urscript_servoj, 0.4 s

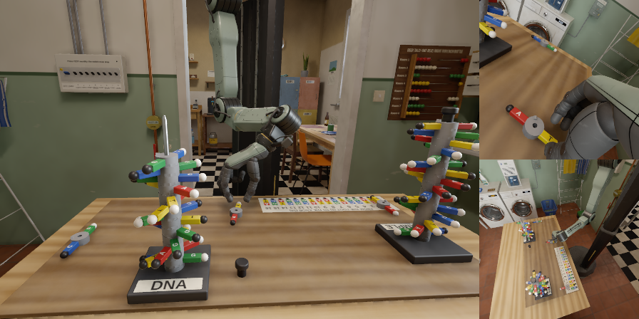R joints -78 -1 96 -39 -109 115, 286 303 52, 11 4 -99, 72 -69 6, 30, tips 20 32 149, 31 80 150, 8 81 150, -14 48 79. Torso joints 831. Base. Camera 742 772 342, -68 -69 -26, -72 70 1
servoj([-1.3603, -0.0200, 1.6801, -0.6812, -1.9101, 2.0080])
rq_move(189)
set_thumb([0.020, 0.032, 0.149])
set_index([0.031, 0.080, 0.150])
set_middle([0.008, 0.081, 0.150])
set_ring([-0.014, 0.048, 0.079])
set_torso([0.831])
set_base([0.000, 0.000, 0.0000])

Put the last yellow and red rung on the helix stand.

servoj([-1.3606, -0.0198, 1.6185, -0.6665, -1.8623, 2.0471])
rq_move(220)
set_thumb([0.020, 0.039, 0.149])
set_index([0.031, 0.075, 0.150])
set_middle([0.008, 0.075, 0.150])
set_ring([-0.013, 0.049, 0.079])
set_base([0.000, 0.000, 0.0005])
